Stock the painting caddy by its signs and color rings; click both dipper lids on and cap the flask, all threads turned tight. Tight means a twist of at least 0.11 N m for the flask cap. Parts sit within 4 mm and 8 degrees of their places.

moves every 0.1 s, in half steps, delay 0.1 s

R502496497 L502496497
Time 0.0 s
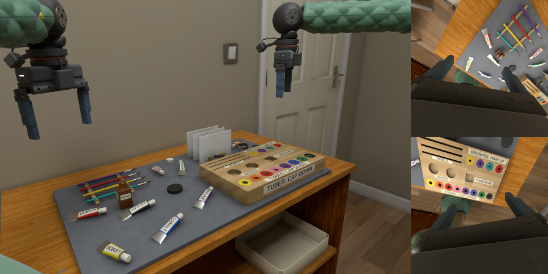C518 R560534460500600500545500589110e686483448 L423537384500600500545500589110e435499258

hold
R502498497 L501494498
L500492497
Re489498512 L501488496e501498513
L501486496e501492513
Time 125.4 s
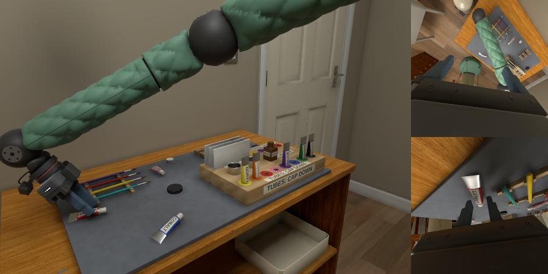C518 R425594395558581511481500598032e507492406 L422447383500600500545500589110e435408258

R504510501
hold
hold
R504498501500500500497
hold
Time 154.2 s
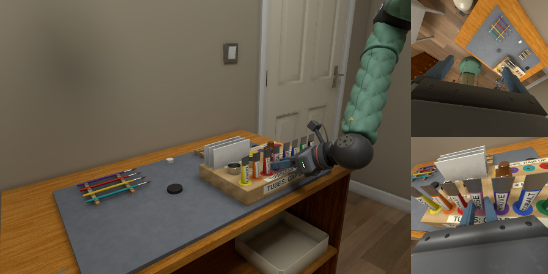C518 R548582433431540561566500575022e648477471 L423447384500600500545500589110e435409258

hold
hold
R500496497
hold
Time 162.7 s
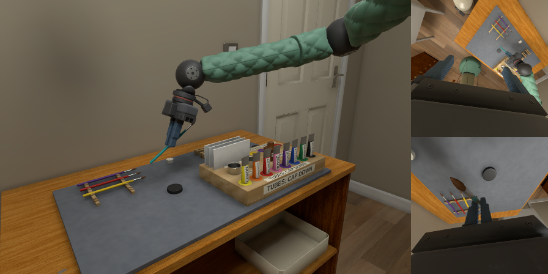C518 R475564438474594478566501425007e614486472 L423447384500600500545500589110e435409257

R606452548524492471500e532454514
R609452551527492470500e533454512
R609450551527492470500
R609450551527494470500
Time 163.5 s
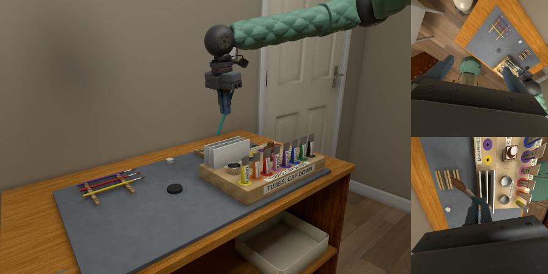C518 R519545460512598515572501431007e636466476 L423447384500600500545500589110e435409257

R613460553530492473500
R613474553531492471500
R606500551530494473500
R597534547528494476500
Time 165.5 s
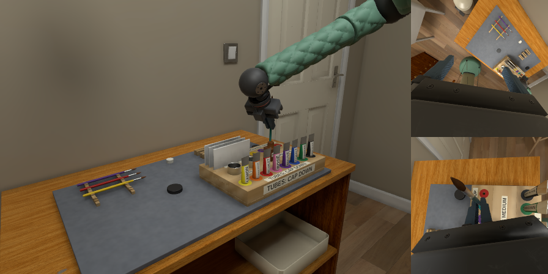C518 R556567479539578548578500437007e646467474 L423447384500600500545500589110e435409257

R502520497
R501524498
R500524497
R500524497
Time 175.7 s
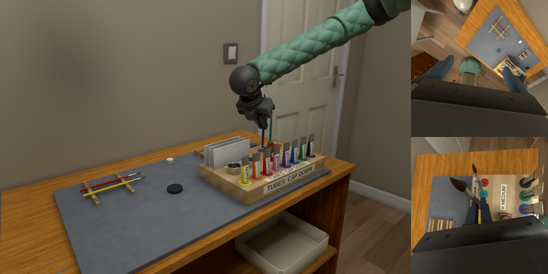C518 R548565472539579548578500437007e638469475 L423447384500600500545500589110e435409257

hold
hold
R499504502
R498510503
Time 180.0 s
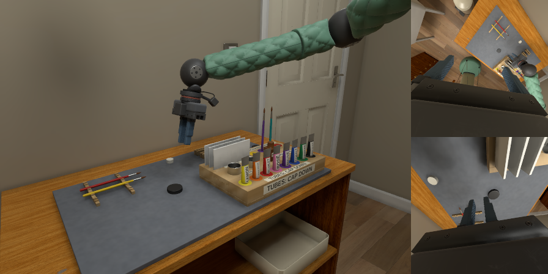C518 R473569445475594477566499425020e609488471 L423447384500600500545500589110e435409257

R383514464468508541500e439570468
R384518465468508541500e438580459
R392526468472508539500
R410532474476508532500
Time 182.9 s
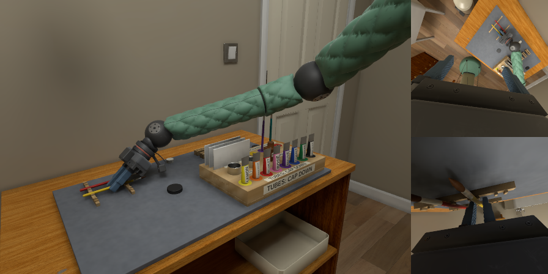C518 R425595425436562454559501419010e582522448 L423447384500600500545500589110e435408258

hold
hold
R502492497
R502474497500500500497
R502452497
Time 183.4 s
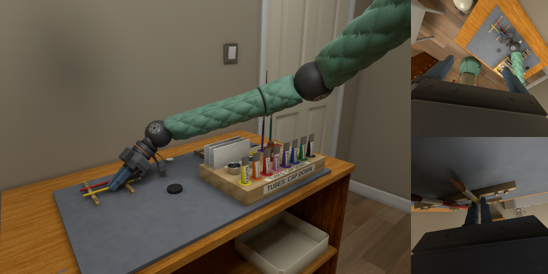C518 R425594426436562454559500419007e582521449 L423447384500600500545500589110e435408258

R510432500502498497500
R519420501505494494500
R541414508509488487500e504440538
R565416516516480482500e511428545
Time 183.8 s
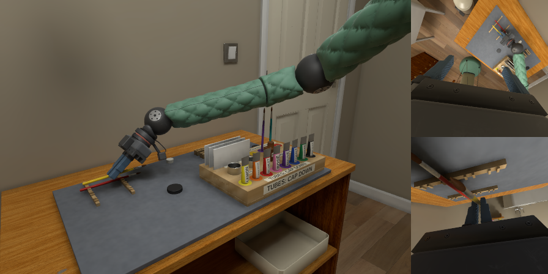C518 R428581426440565453561500421007e585511456 L423447384500600500545500589110e435408258

R588426522522472477500
R601442525527468473500
R612452530531466471500
R617460534534464470500
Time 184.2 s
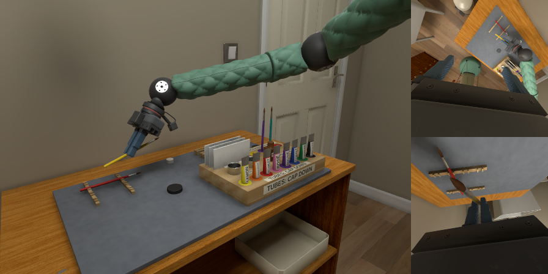C518 R446567431460581456575501434007e593495466 L423447384500600500545500589110e435408258

R618464535535462473500
R614464534537464477500e525444523
R616464538541462478500e531442523
R614464537540464480500e531450518
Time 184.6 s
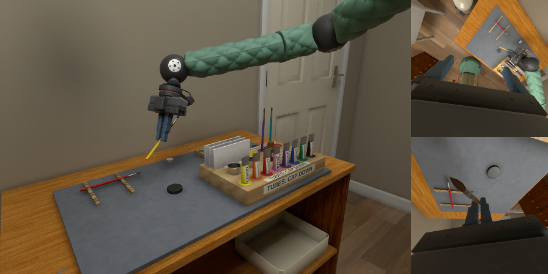C518 R469560439484595472589502455007e603482472 L423447384500600500545500589110e435408257

R615464540543462482500e543454516
R612464540542464486500
R609460541543464489500
R611460542544464490500
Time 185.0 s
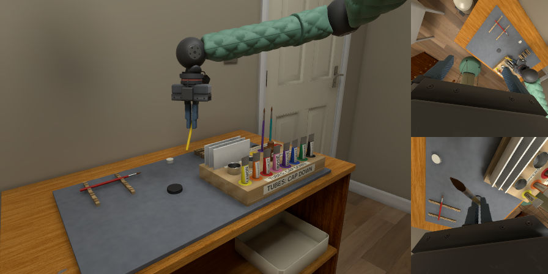C518 R492554447498600500598502480007e617472476 L423447384500600500545500589110e435409257

R608460539545464493500
R606460538544464498500
R606462541544462500500
R602472540543464502500
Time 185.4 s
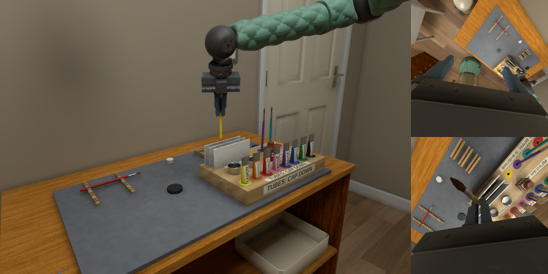C518 R514546456497595531600501506007e637463476 L423447384500600500545500589110e435409257

R600494539542464506500
R592520533540468510500
R569550524530476507500
R542570514519484504500
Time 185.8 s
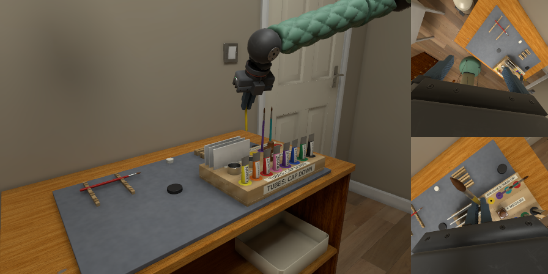C518 R534547464482582554595501530007e657458472 L423447384500600500545500589110e435409257

R520576507510490503500
R506564502e476520505
R503548500
R502528497
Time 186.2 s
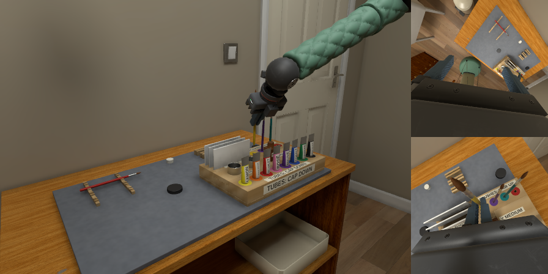C518 R538562466477578558593500536007e656461472 L422447384500600500545500589110e435409258

R505514496
hold
hold
hold
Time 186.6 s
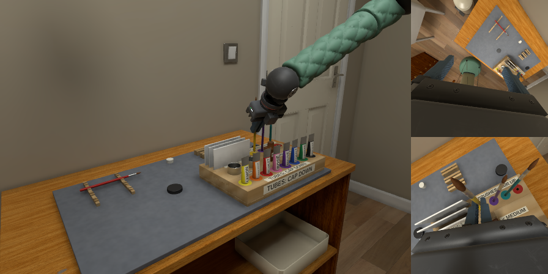C518 R539565466478578558593500536007e655461472 L423447384500600500545500589110e435409257

hold
hold
R500498497
R500496497
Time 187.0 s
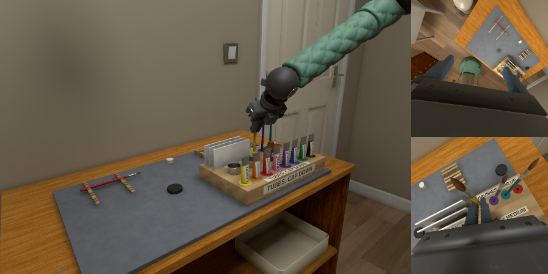C518 R538565466478578558593500536007e655462472 L423447384500600500545500589110e435409258

R500496497
hold
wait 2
R500502497
R498506499
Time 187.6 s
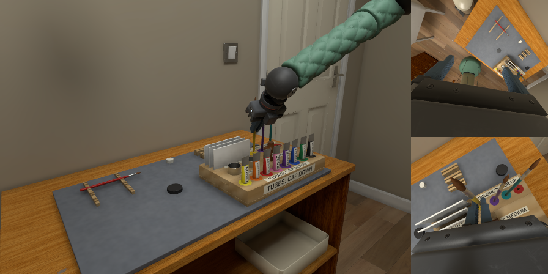C518 R538565466478578558593500536007e655462472 L423447384500600500545500589110e435409258

R500508500
R501510498
R502516497
R502522497
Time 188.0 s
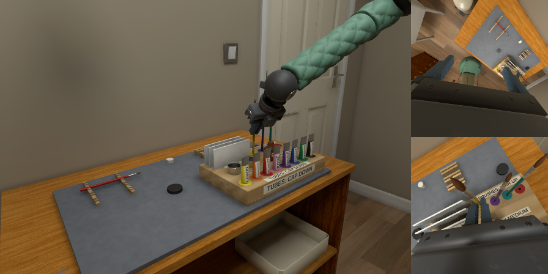C518 R538568466478578558593500536007e654463473 L423447384500600500545500589110e435409258

R501524498
R501524498
R501522498
R502522497
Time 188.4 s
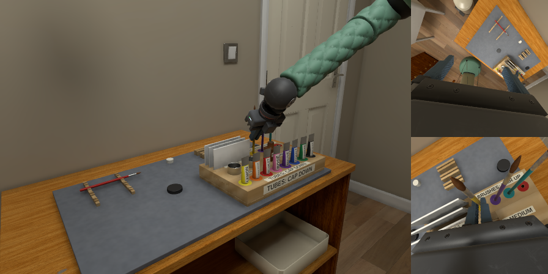C518 R538573467478578558593500536007e652466473 L423447384500600500545500589110e435409258

R501514496
hold
hold
R501498498500500500513
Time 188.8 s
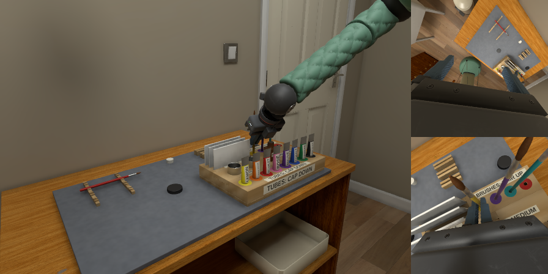C518 R538576466478578559593500536007e651467473 L423447384500600500545500589110e435409258

hold
hold
hold
hold
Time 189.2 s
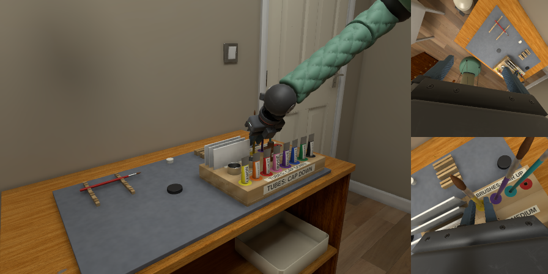C518 R538576467478578558593500536020e651467473 L423447384500600500545500589110e435409258

hold
hold
hold
R502496497
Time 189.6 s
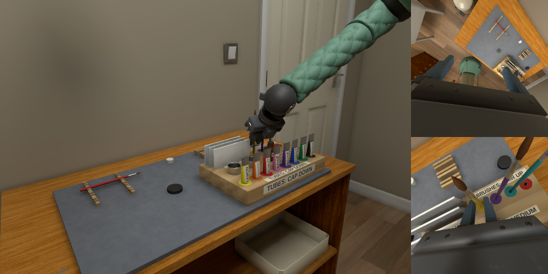C518 R538576467478578558593500536020e651467473 L423447384500600500545500589110e435409258

hold
hold
hold
R506480485
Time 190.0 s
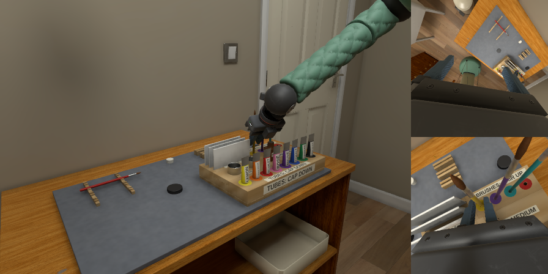C518 R538576466478578558593500536020e651467473 L423447384500600500545500589110e435409258

R510462473
R512444464500502500500
R501436461496504499500
R472440467484514495500
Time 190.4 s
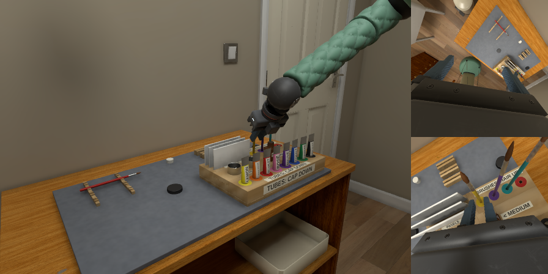C518 R540568461478578558594500535020e654464472 L423447384500600500545500589110e435409257

R439456478472524491500e432512515
R410478481460534490500e400524518
R397498481454538491500e385532515
R393510476452538494500e384536509
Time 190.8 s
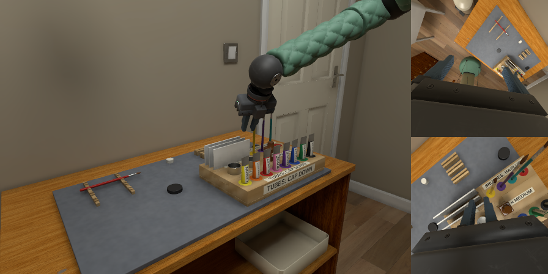C518 R526561457492590542599501517020e638467475 L423447384500600500545500589110e435409258

R392514475452538497500
R395512475453538503500
R395510475454538506500
R393512476454538508500
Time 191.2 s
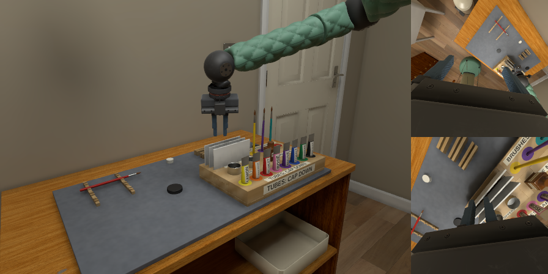C518 R503565453500600509599501489020e619474475 L423447384500600500545500589110e435409257

R391512477455538511500
R385512478454538516500e420546484
R382512478454538518500
R383510481459538522500
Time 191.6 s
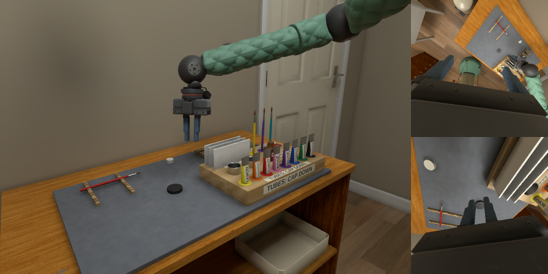C518 R479568448491597477593500462020e606482473 L423447384500600500545500589110e435409257

R383510481459538525500
R381508482461540529500
R386510483463538530500
R389514485467536531500e444572459
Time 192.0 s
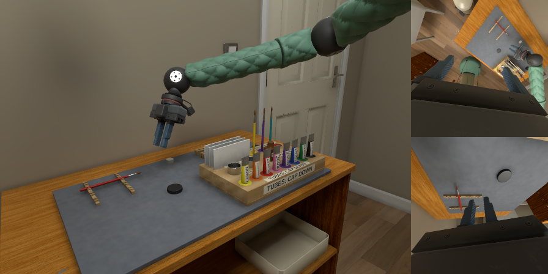C518 R454570445465583456578500438020e596495467 L423447384500600500545500589110e435409257

R398522487473534530500e446572455
R414530492478530526500
R440538493485522521500
R465538497492512514500
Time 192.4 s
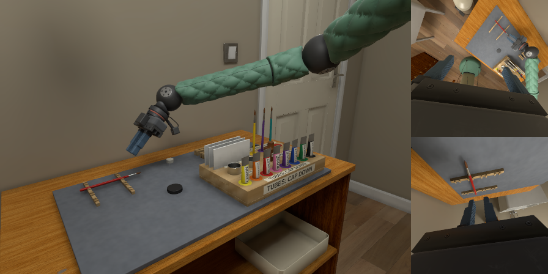C518 R434575443441565452563499422020e589508459 L423447384500600500545500589110e435408257

R488534496498506506500
R498518496
hold
R502498497502500501500
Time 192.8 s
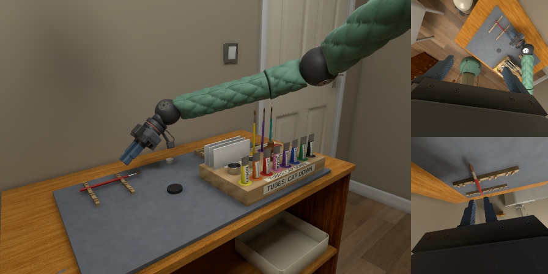C518 R431581443437561453559500420020e588512457 L423447384500600500545500589110e435408257

hold
hold
R487510488500500500497
R475526477
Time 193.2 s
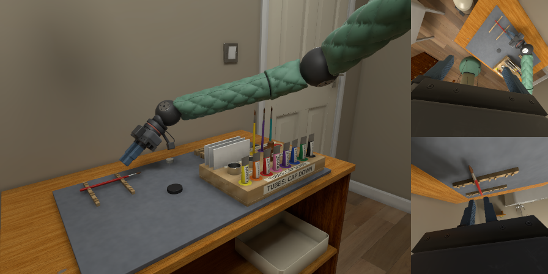C518 R431582443436561453559500420020e587513456 L423447384500600500545500589110e435408257

R467536468
R464538468
R466532472
R472526477
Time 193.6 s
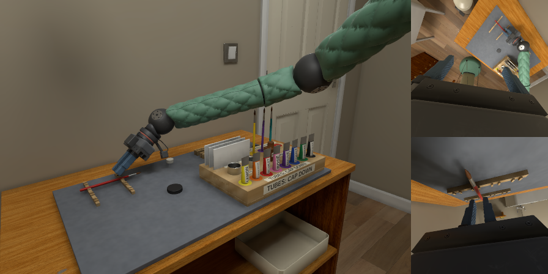C518 R423590437437561453560500420017e579518450 L422447384500600500545500589110e435408258

R479518482
R485514484e456510475
R493506490e466504482
Re473506485
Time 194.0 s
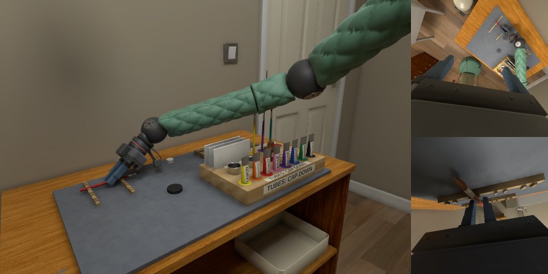C518 R419595434436561453560500420017e575519447 L423447384500600500545500589110e435408258

hold
hold
R501496498503500500493
hold
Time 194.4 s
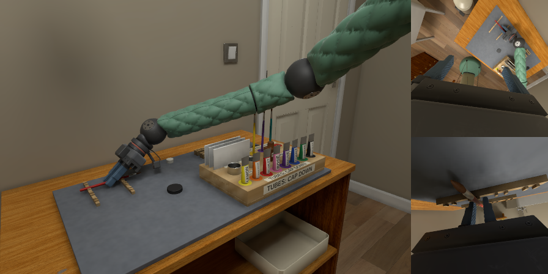C518 R419595434436561453559500420017e574519448 L423447384500600500545500589110e435408258

hold
R501496498500500500497
hold
R502496497500500500497
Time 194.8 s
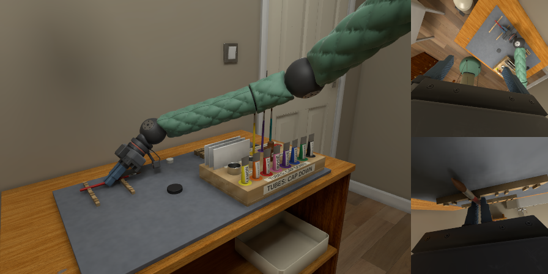C518 R419595434437562453560501420007e574519448 L423447384500600500545500589110e435408258

hold
hold
R502492497
R502474497
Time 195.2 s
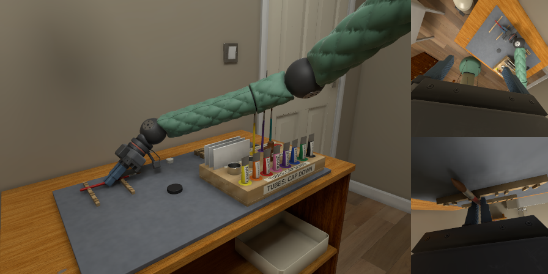C518 R419595434436562454559501420007e575519448 L423447384500600500545500589110e435408258

R504454498
R518436503504494495500
R537428507506486492500
R563428516512476487500
